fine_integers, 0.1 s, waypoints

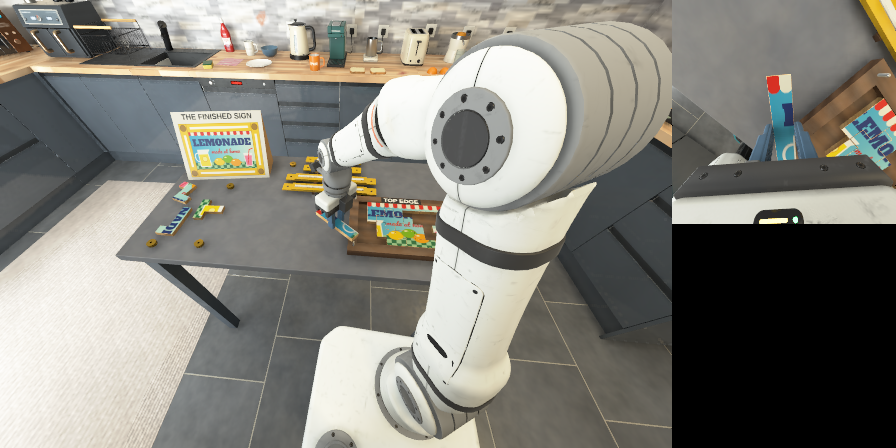R 423 227 91, -1 0 -100, 82 -58 -1, 28. Base. Head 9 50. Camera -1 162 594, 63 10 -77, 15 -99 0
42301,22656,9093,-27844,-14415,41,2812,0,0,0,1539,8799

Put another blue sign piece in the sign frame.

47420,17617,8872,-31073,-4680,19,0,-3,0,1,1539,8799
